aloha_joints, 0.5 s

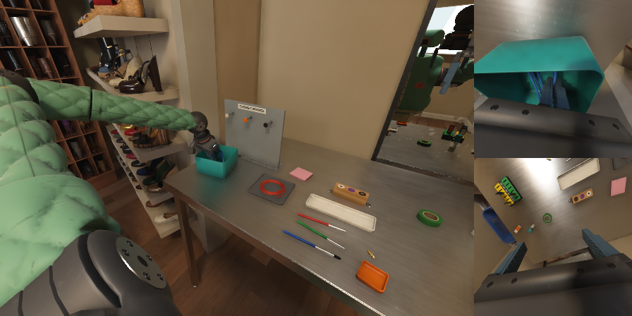R joints 120 12 -101 65 -62 98 -128, 877 52 412, 0 0 -100, 0 100 0, 110. L joints 25 108 -42 110 94 -50 16, 587 749 48, 34 3 -94, -9 100 0, 4. Torso joints 579. Camera 122 74 514, 59 64 -49, 74 -67 0
[0.431, 1.879, -0.731, 1.912, 1.644, -0.877, 0.285, 0.04, 2.088, 0.218, -1.761, 1.142, -1.086, 1.712, -2.230, 1.00, 0.579]

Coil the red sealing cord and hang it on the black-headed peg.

[0.430, 1.877, -0.732, 1.910, 1.643, -0.876, 0.285, 0.30, 2.088, 0.218, -1.761, 1.142, -1.086, 1.712, -2.230, 1.00, 0.579]
